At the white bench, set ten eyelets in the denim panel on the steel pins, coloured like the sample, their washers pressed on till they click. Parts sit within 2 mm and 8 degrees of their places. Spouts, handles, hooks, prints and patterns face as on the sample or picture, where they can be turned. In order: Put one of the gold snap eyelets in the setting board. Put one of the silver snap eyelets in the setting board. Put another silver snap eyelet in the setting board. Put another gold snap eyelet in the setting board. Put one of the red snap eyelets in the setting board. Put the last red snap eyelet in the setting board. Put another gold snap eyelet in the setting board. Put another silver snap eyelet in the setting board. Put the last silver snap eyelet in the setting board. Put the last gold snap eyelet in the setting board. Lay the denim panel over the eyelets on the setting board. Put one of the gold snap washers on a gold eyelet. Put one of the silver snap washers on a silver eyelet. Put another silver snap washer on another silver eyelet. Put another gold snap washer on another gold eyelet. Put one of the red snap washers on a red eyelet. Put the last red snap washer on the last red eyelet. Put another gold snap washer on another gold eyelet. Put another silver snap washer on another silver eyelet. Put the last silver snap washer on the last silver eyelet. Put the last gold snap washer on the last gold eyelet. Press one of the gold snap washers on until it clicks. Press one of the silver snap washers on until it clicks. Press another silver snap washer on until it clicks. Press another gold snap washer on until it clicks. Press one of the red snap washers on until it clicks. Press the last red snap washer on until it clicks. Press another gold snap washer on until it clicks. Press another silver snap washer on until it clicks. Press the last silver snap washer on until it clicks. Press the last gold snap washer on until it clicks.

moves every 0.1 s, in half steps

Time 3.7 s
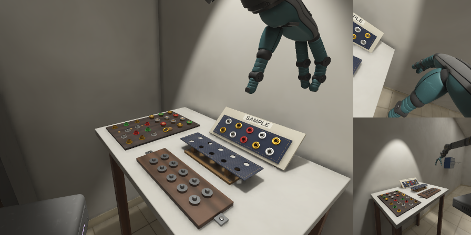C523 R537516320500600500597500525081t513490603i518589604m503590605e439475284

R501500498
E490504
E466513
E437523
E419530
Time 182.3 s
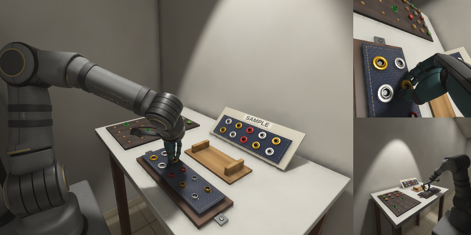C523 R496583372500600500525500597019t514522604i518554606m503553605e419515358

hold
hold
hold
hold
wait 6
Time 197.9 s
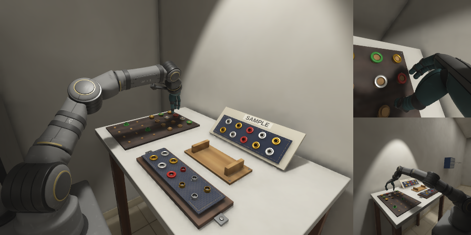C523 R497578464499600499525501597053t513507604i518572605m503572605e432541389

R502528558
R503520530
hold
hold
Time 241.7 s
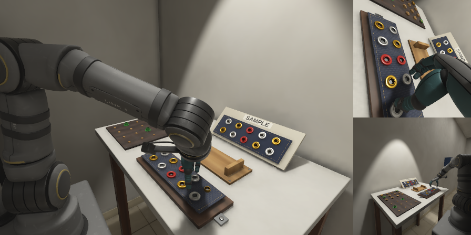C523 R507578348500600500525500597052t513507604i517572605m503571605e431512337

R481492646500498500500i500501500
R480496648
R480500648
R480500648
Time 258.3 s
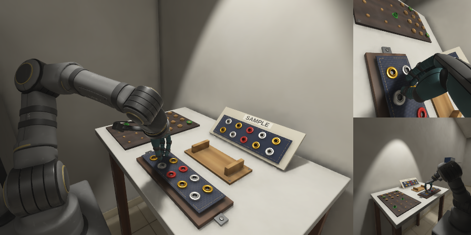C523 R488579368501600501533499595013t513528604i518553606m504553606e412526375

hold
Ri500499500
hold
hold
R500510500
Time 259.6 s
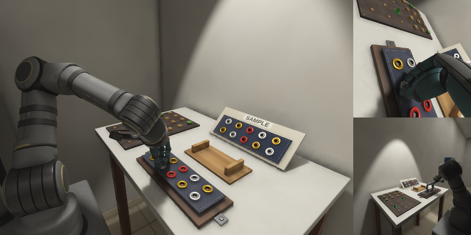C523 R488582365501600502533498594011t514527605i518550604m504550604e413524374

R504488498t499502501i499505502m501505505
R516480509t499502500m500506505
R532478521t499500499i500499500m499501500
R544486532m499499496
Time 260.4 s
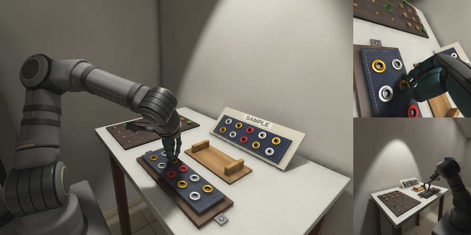C523 R496581370500600500533500594012t513527605i518551606m503551605e418523372

R502526501
R500526500
R501530498m500502501
R501530498t500501500m500503502
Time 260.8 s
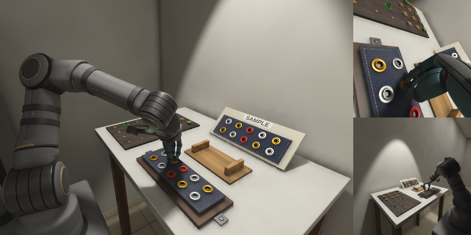C523 R496582371501600501533499594011t513527605i518550605m503549604e418522372

R500526497t500502499i500503501m500505503
R501506496t500503499i500504502m500507504
R499486492t500504499i500506503m500509505
R499480467t501504499i501506503m500511505
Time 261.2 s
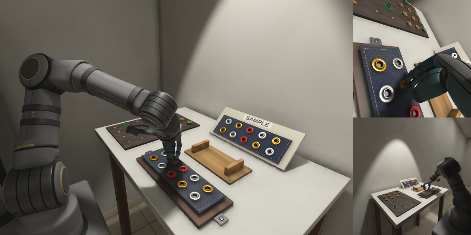C523 R496582371501600501533499594011t513529604i518552606m504551606e418522372

R496478440t500499500i500499499m500500499
R496484416t500498501
R495494410m500494497
R495500435
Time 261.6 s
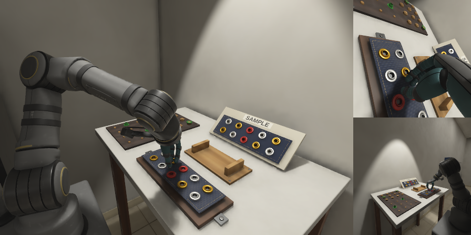C523 R495579360500600500533500594011t513528604i518551605m504552605e421520369

hold
R499502487
hold
hold
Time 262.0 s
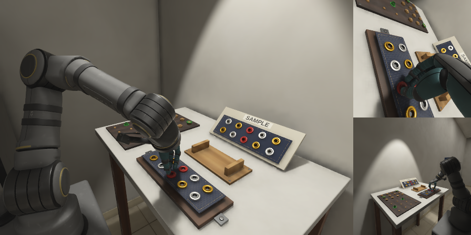C523 R495580355500600500533500594011t513528605i518551605m504551605e422519367

hold
R503508500499498502500
R503516500
R503524500
R502528501
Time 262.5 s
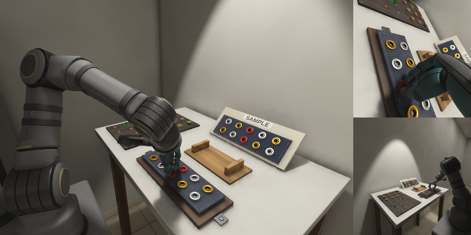C523 R495582355500600500533501595011t513528605i518551605m504551605e423519367

R502526501
R501528498i500501501m500501501
R501528498t500500499i500503502m500503502
R500524497i501504503m499504503
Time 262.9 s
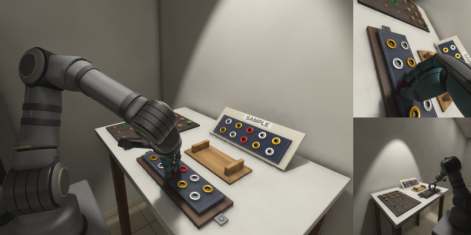C523 R495582356500600501533499595010t513527605i518549604m504549604e423519366

R500506497m499506504
R503486500t501501499i501506503m499508505
R517480510t500501500i501508503m499509504
R532478523t500500501i501508502m500509503
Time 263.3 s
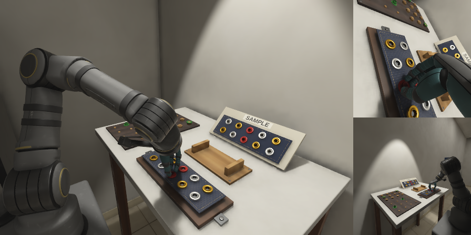C523 R495581356500600500533500595015t513528604i518554607m503555608e423519367

R544488532i500499499m501501499
R545498533i499495497m501495497
R535510523m500493497
R521516512i499498499m500495498
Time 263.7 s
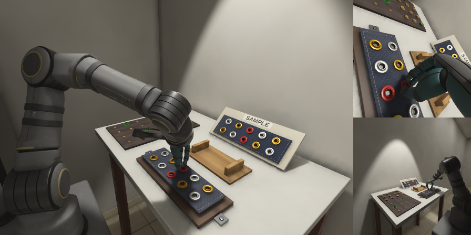C523 R502580360499600499532501595013t513527605i518552605m503554606e426518364

R509522504i500499500
R503526502
R502528501
R501530498
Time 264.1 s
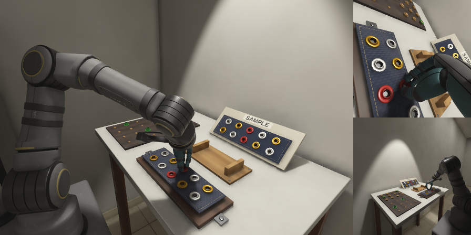C523 R503582361500600500533500595011t513527605i518550605m503550604e427517363

R500530497t500501499
R500526497i500503501m500503502
R500506497t500502498i500504502m500505503
R499486492t501503499i501506503m500507504
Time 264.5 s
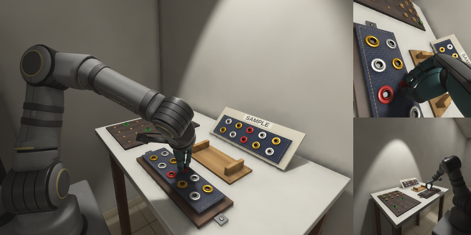C523 R503582361500600501533499595011t513527604i518550604m504550604e427517363

R499478467t501503499i501507503m500508504
R496476440t500500501i501506502m500507504
R495484415i500499500m499500500
R495494410t500498501i499496498m500495497
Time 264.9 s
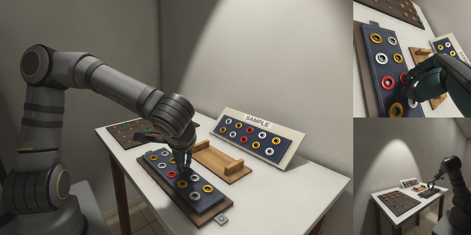C523 R503579354500600500533500595016t513528604i519556607m503557609e428516361

R496500433i499495498
Rm500496498
hold
hold
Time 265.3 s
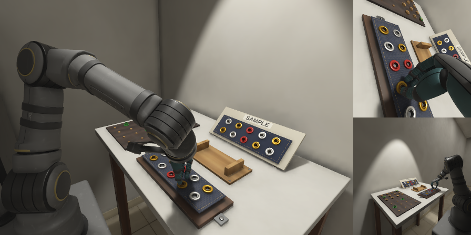C523 R502579346500600500533500595012t513527604i518551606m503551605e430515356

hold
R501510498
R500518500
R500526500
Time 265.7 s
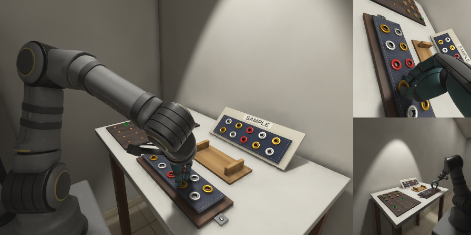C523 R502581345499600500533500595012t513527604i518551606m503551605e430515356

R500528500
R500528500
R501530498500502500500m501501500e506502499
R501530498m501502501
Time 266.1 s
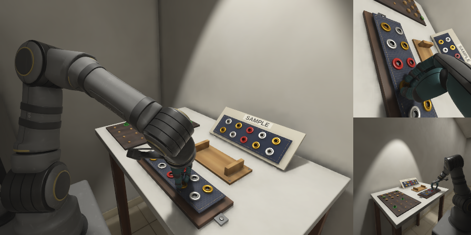C523 R502582346501600501533499594011t513527605i518550604m504550604e431514355

R500526497t499501500i501502501m501504502
R501506496t499502500i501504502m501506503
R501486498t499503500i501506503m500508504
R516478509t500503500m500508505
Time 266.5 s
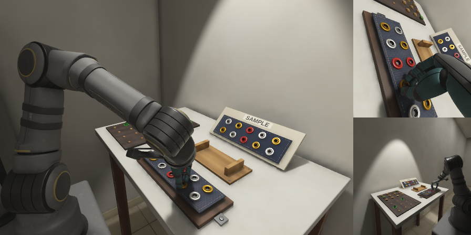C523 R502582345500600501533499594013t512528605i518553606m504554607e431515356

R532478523t500501500i500505502m498507504
R545488530t500499500i499499500m499499500
R547500531i499496499m499495497
R534510525i500496498m500494497
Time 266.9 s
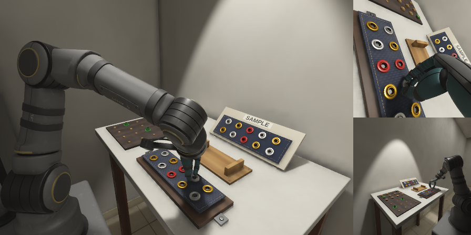C523 R508580350499600500533500594013t512528605i518553607m503554607e433515354

R519516514m500496498
R508522506i500499499
R504526501
R502526501
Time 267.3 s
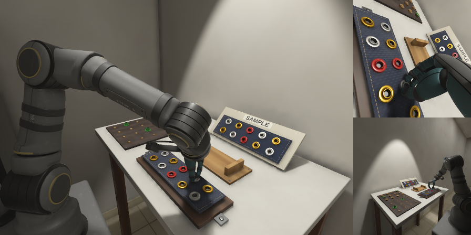C523 R510582351500600501533499594010t512528605i518550605m503550605e434514352

R501530498m501501500
R501530498t501499500i499502501m501502501
R500526497t501500499i499504502m501504502
R501506496i499506503m501506503
